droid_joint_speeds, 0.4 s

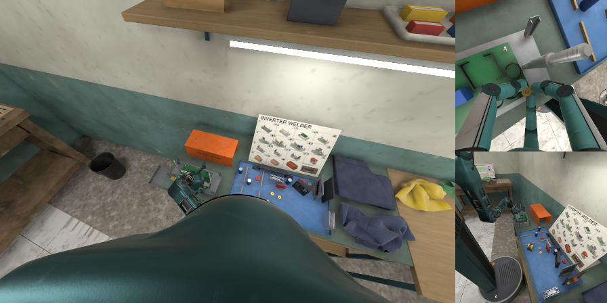R joints -54 1 94 -37 -71 -159, 357 186 43, 16 -40 -90, -89 -46 5, 12, tips 0 -18 152, 8 4 149, -15 8 152. Torso joints 791. Base. Camera 98 12 852, 53 10 -84, 19 -98 0

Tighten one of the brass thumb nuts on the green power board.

[0.14, 0.58, -0.78, -0.24, -0.94, 1.34, 1.00, 0.000, -0.006, 0.003, -0.006, -0.003, -0.004, -0.005, 0.002, 0.003, 0.000, 0.000, 0.000, 0.000]
